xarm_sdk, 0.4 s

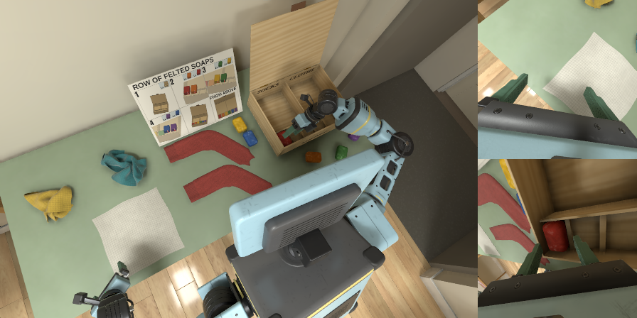R 475 -296 942, 0 43 -90, -2 -90 -43, 61. L 306 545 937, 44 25 -86, 50 -86 0, 110. Base. Camera 268 181 1868, 21 -23 -95, -49 -87 10
right.set_servo_cartesian([475.0, -296.2, 942.3, -154.7, 0.6, -1.1])
right.set_gripper_position(472)
left.set_servo_cartesian([306.4, 544.9, 937.1, 179.9, -30.4, 30.3])
left.set_gripper_position(850)
base.move(0.0, 0.0, 0.0)

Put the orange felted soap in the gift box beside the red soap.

right.set_servo_cartesian([475.5, -306.4, 963.8, -154.7, 0.7, -1.1])
left.set_servo_cartesian([306.2, 544.7, 937.1, 179.9, -30.4, 30.2])
base.move(0.1, -0.2, 0.0)
